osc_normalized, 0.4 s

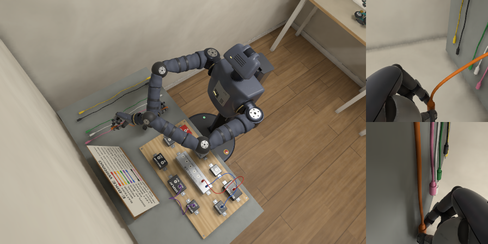R 389 -173 11, -83 0 -55, -2 -100 3, 0, tips 14 36 124, 16 57 126, 6 44 67, -9 40 60, -20 38 54. L 757 -91 213, 82 10 -56, -13 99 -2, 0, tips 15 -37 123, 16 -58 126, 7 -45 62, -10 -42 57, -21 -38 54. Base. Camera 831 498 1448, -31 -33 -89, -87 49 12

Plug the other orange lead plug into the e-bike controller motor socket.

[0.000, 0.049, 0.319, 0.120, -0.090, 0.114, 1.00, 0.000, 0.000, 0.000, 0.000, 0.000, 0.000, 0.000, 0.000, 0.000, 0.000, 0.000, 0.000, 0.000, 0.000, 0.000, -0.135, 0.143, 0.188, -0.134, 0.198, 0.107, 0.99, 0.000, 0.000, 0.000, 0.000, 0.000, 0.000, 0.000, 0.000, 0.000, 0.000, 0.000, 0.000, 0.000, 0.000, 0.000, 0.000, 0.000, 0.000]
